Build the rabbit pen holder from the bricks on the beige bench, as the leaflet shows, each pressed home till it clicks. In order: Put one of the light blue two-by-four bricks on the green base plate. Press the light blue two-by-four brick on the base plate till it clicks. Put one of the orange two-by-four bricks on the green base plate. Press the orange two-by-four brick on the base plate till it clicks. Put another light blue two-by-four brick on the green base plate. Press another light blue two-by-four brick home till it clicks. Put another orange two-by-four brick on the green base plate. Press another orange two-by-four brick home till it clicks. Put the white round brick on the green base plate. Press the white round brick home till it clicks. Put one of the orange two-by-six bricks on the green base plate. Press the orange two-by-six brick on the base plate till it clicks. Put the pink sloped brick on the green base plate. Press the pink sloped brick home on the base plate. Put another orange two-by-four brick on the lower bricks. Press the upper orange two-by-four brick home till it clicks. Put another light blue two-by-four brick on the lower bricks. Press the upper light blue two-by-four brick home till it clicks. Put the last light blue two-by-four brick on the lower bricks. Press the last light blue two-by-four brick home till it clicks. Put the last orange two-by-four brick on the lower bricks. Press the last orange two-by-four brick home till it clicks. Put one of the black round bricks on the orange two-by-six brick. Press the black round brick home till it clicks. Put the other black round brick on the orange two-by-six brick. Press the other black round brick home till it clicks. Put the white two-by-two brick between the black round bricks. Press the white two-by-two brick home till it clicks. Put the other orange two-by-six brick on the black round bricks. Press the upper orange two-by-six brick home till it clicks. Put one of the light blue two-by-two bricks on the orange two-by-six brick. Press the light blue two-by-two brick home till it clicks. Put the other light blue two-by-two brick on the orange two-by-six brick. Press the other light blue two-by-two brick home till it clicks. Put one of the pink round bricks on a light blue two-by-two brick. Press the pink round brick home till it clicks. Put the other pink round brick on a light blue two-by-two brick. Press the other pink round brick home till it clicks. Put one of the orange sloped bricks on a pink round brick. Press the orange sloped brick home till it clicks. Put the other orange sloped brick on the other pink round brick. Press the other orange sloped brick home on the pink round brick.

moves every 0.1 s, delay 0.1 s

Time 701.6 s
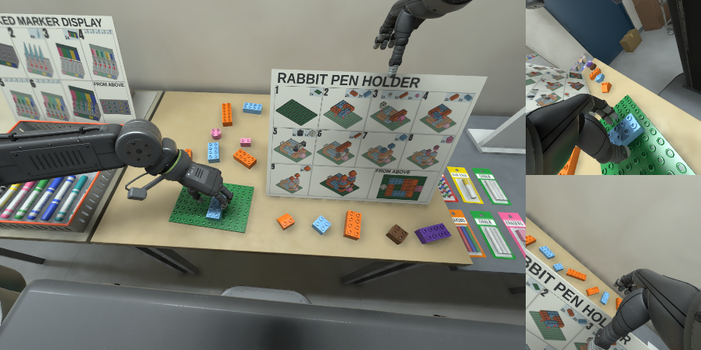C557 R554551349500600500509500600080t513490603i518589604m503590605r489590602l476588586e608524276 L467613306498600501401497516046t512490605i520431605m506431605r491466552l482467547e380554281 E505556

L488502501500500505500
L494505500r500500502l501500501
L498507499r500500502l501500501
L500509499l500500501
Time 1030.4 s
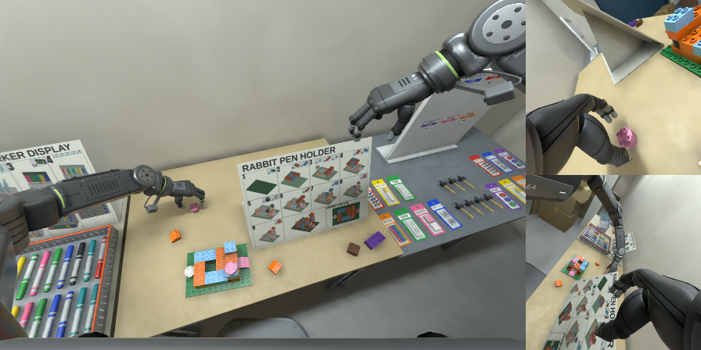C552 R552570330500600500400500507051t513508605i520571605m506571605r492534555l482533550e617546273 L435663346500600500408500461052t513493605i520429605m505428606r492466555l482467550e390576283 E500552

L500515502500501501500t500492500i500508500m500509500
L500518501t500488500i500512500m500512500
L500515500t500489500i500512500m500512500
L500511499t500494500i500505500m500506500
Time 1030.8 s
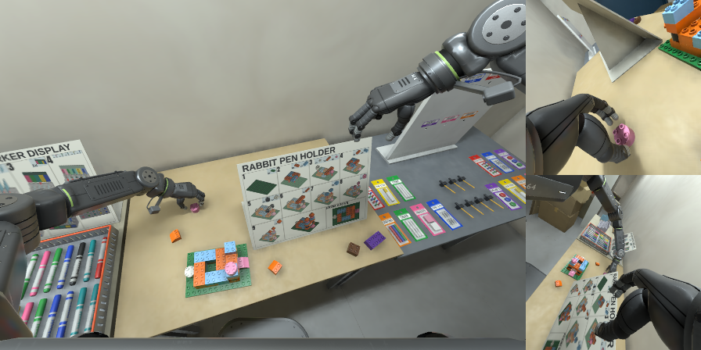C552 R552570330500600500400500507051t513508605i520571605m506571605r492534555l482533550e617546273 L435667347500600500408500462037t513486605i520436605m505437606r492466555l482467550e393579285 E500552

L500506499t500497500i500504500m500503500
Lt501492498i499505499m500505498
Lt502475491i498513496m500513494r500500498l500499498
Lt504462482i497520493m499519491l501500498
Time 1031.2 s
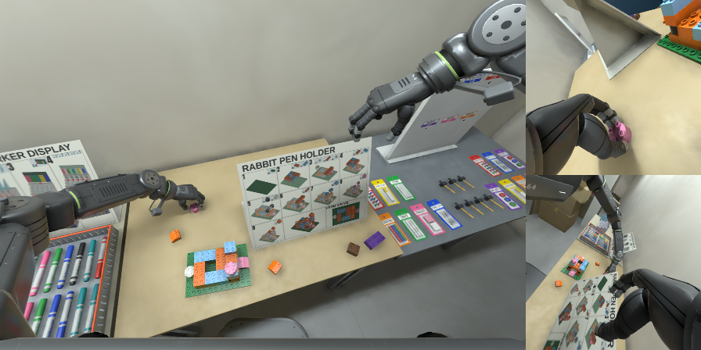C552 R552570330500600500400500507051t513508605i520571605m506571605r492534555l482533550e617546273 L435670347500600500408500462027t513481605i520442606m505442606r492466555l482467550e394581285 E500552

Lt504464484i498519493m499518492r500500498l501500498
Lr500500498l501500498
Lt503469487i498518494m501517493r500500498
Lt502475491i498514496m501513495r500500498l500500498
